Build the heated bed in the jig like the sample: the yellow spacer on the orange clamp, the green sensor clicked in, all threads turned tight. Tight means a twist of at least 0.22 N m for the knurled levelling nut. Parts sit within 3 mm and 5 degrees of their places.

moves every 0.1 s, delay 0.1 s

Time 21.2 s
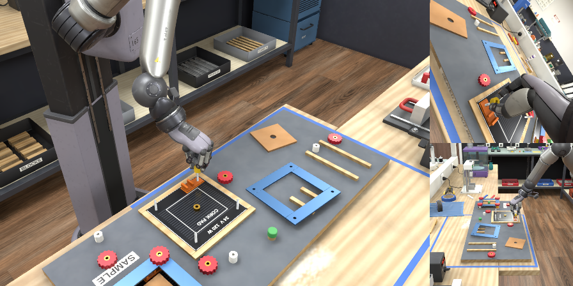C538 R491646419500600500591500459005t512525605i513547606m505538552r492536547e473545472

R500500500
hold
R499501500
R499502500
R500503501
R500503501
R500504501
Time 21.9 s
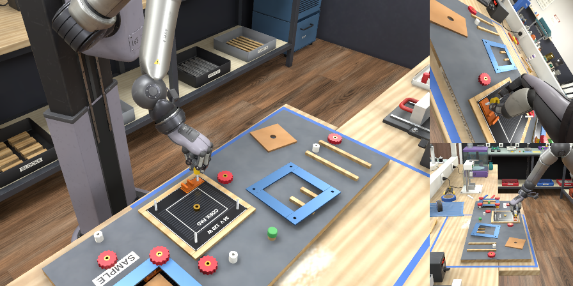C538 R491647418500600500591500459005t512525605i513547606m505538552r492536547e474546472

R500505501
R500506501
R500506501
R500506501
R500506501
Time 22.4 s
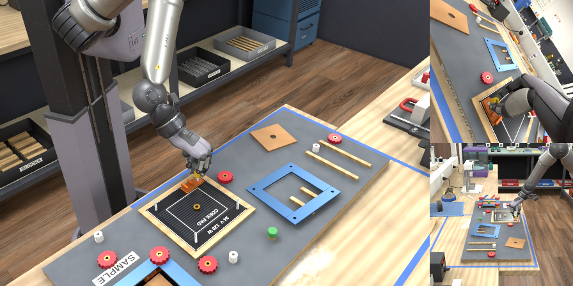C538 R491649418500600500591500459005t512525605i513547606m505538552r492536547e475548470

R500506501
R500506501
R500505501
R500503501
hold
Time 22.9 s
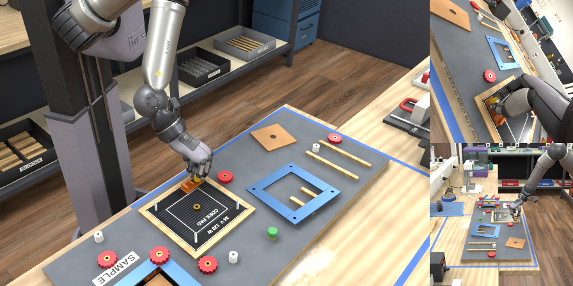C538 R491652418500600500591500459005t512525605i513547606m505538552r492536547e476550469

R500500501
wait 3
Rt502511497i501490497
R500499501t501504499i501497499
R500498501t500499500i500501500
R500496501t500498500i500502500
R500486501t500497500i500503500
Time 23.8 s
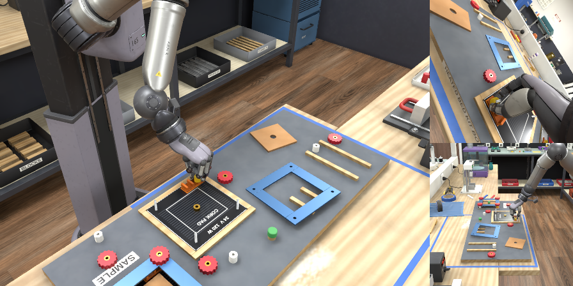C538 R491652418500600500591500459007t512523605i513548606m505538552r492536547e476550469

R501477497500501500500t500496500i499504500
R507476478500504500500t500489499i499514499m500499504r500499504
R515481457500507500500i499514499r500498505e492497480
R521490440500511500500t500495500i500510499m500499506r500498506e497508469
R523496433500513500500t500501500m500500505r500499505e500516465
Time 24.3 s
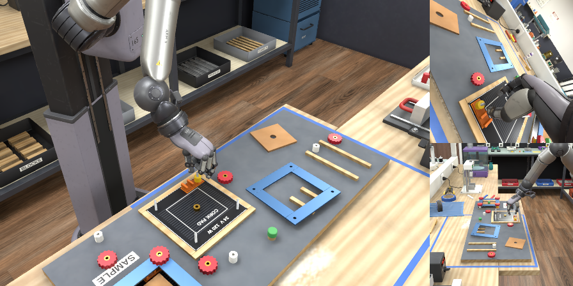C538 R495644409500600500589500455024t512513604i512562605m505537556r492534551e472546465

R523498433500515500500m500500505e502522464
R523499433499515500500m500500504r500500502
R522501435499514500500
R521505439499512500500
R516510453499509500500
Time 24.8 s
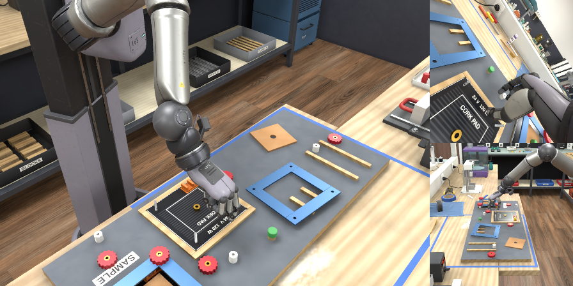C538 R505644379499600501577501437022t512515604i513563605m505537562r492534555e474559449

R511514469499506499500
R506512485
R503507495500502499500
R500504500
hold
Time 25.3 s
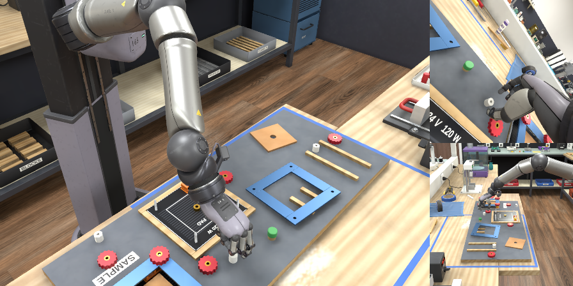C538 R509649368500600500572500431022t512515604i513563605m505537562r492534555e475567444

R500502501
R500501501
hold
hold
R499504502t500504500i500496500
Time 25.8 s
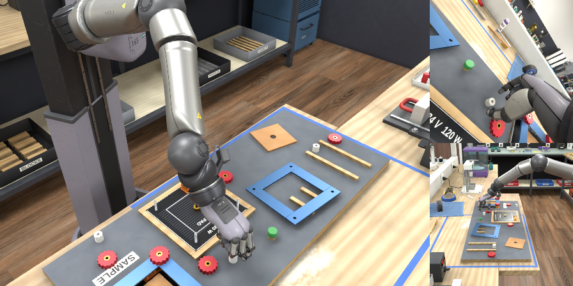C538 R509650367500600501572500431022t512515604i513563605m505537562r492534555e475568443

R499508501499499500500t500505500
R499511501i500496500
R499510501t500504500i500496500
R499506501t500504500i500496500
Rt500504500i500496500
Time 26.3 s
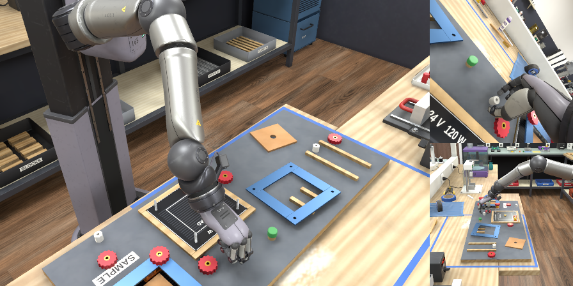C538 R509654368500600500573500431014t513521604i513558605m506537562r492534555e475570442

R500500501t500504500i500496500
Rt500504500i500496500
Rt500504500i500496500
Rt500504500i500495500
Rt500504500i500495500
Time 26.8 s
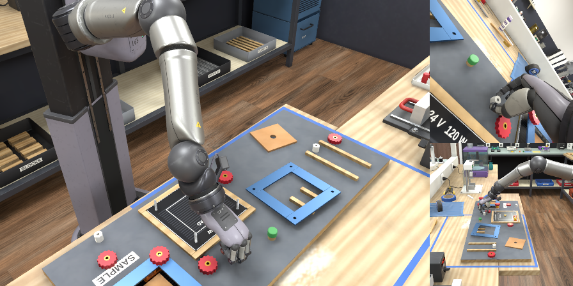C538 R509655367500600500573500431006t513526605i513552605m506537562r492534555e475570442

Rt500501500i500499500
Rt501505498i501495498m500500499
Rt501509497i502491497m500500497r500500498
Rt501511496i502489496
Rm500500497r500500497
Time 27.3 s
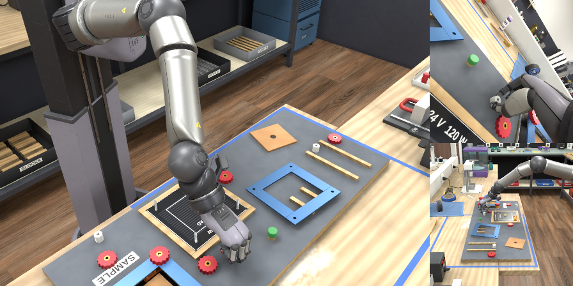C538 R509655367500600500573500431003t513528604i514551605m506537560r492534554e475570442

Rt501511497m500500497
Rr500500498
Rm500500497r500500498
R499496501
R497485503m500500498r500500498
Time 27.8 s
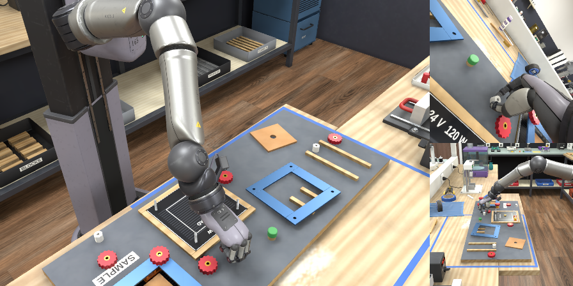C538 R509655367500600500573500431003t513528604i513550605m506537556r492534551e475570442

R491473506m500500498r500500498
R475468514500501500500
R459472522
R454482524m500501498r500501499
R461491520
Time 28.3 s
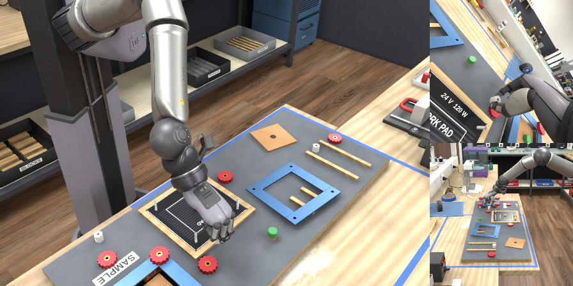C538 R497644373500600500572500431003t513528604i513550605m506537554r492534549e471556447

R477499513
R490503506
R497504502r500501499
R499503501
hold
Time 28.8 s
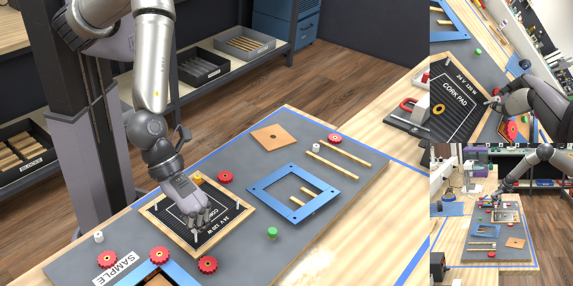C538 R491645376500600500572500431004t513528604i513550605m506538553r492535547e469554448

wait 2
R500500501
hold
R500501501
R500502501
R500503501
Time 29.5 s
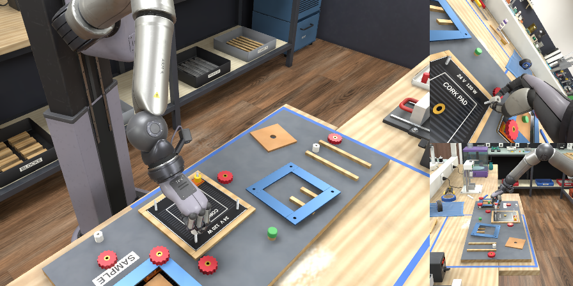C538 R491645376500600500572500431004t513528604i513550605m506538553r492536547e470554447

R500503501
R500503501
R500504501
R499505501
R499506501
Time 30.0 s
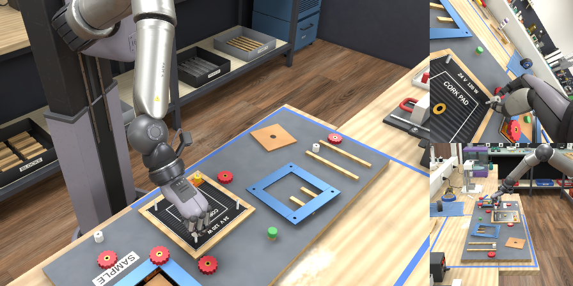C538 R491647376500600500572500431004t513528604i513550605m506538553r492536547e470555446

R500506501
R500506501
R500506501
R499506501
R499505501
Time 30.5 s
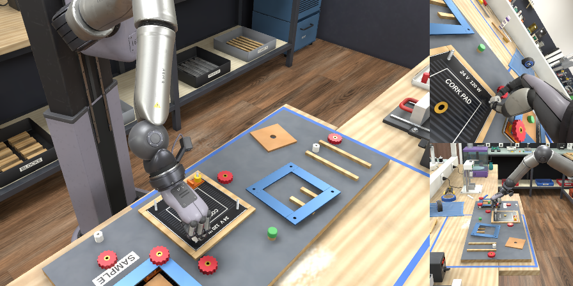C538 R491650376500600500572500431004t513528604i513550605m506538553r492536547e470557445

R500505501
R500504501
R500503501
R500502501t502511497r500501500
hold
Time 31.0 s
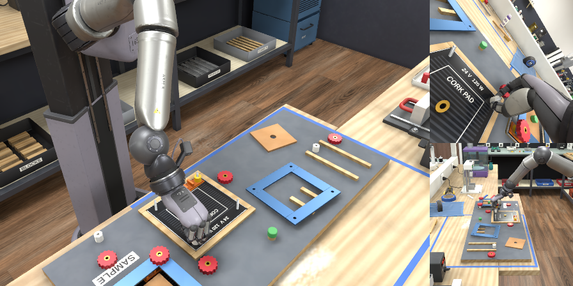C538 R491653376500600500572500431004t513528604i513550605m506538553r492536547e471559445

hold
Rt502508498i501492498
R500499501t500503499i500497499
R500498501t500499500i500501500
R500496501t499498500i500502500
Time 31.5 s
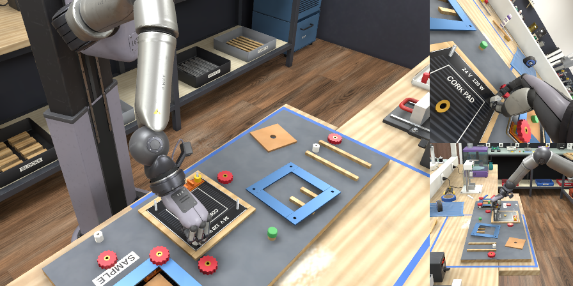C538 R491653376500600500572500431005t513527605i513551605m506538553r492537547e471559444

R499488501t500497500i500503500
R496479502t500496500i500504500
R482477503t500489500i500510500m500499504r500498503
R463481504m500498506r500498505
R446488504m500499507r500498506
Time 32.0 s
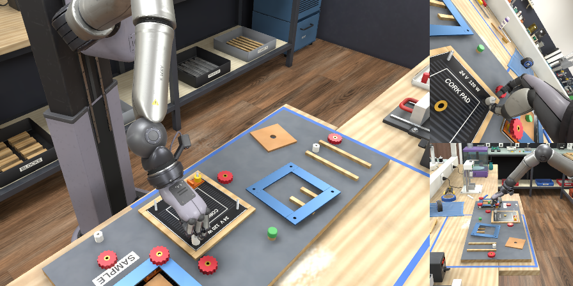C538 R486646376500600500572500431019t513518605i513561605m506537556r492535550e468553446

R437494505m500500505r500499505
R434498505m500500504
R433500506r500500502
R436502506
R441504505
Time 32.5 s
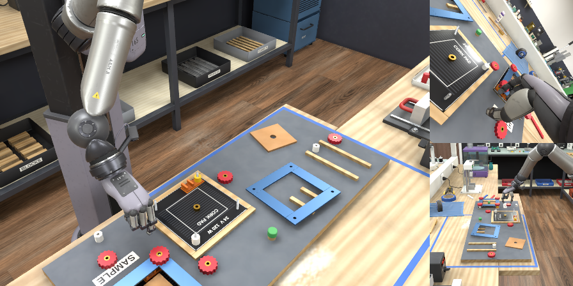C538 R460645378500600500572500431022t513515605i513563605m506536562r492534555e457548440

R455508504
R470511503
R485511502
R494508502
R499505501
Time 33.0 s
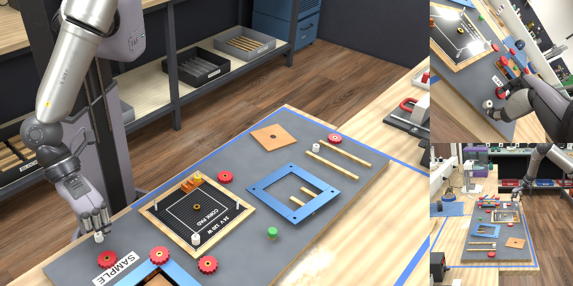C538 R444649379500600500572500431022t513515605i513563605m506536562r492534555e452550434

hold
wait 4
R501499501
hold
hold
R500505502t500506500i500495500
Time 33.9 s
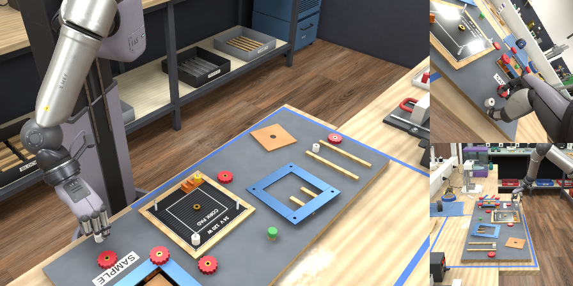C538 R444650379500600500572500431022t513515605i513563605m506536562r492534555e452551434

R500509502
R500512502
R500511501t500505500i500495500
R500507501t500504500i500495500
R500503501t500504500i500495500
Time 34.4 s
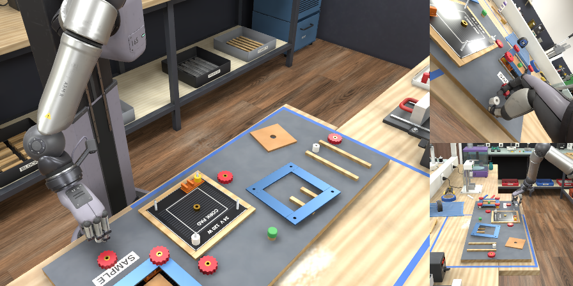C538 R444655379500600500572500431010t513523605i513555605m506536562r492534555e452553431

Rt500504500i500495500
Rt499504500i500495500
Rt499505500i500495500
Rt500502500i500497500
Rt501505498i501495498
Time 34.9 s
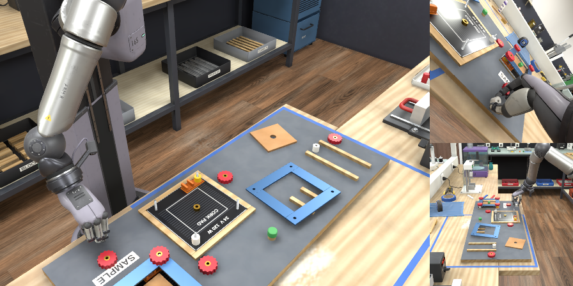C538 R444655379500600500572500431005t512526605i513551606m506536562r492534555e452553431

Rt501507498i501493498m500500498r500500498
Rt501509498i501492498m500500497
Ri501492498r500500497
Rm500500497
Rm500500497r500500498
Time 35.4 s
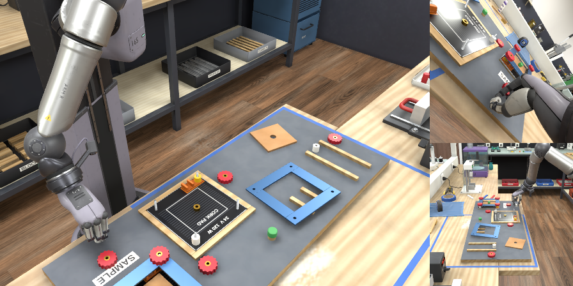C538 R444655379500600500572500431003t513527605i513550606m506536559r492534552e452553431

Rr500500498
Rt501509497i502491497m500500497r500500498
Rr500500498
R501498501m500500498r500500498
R503488503i501491497m500501498r500501498
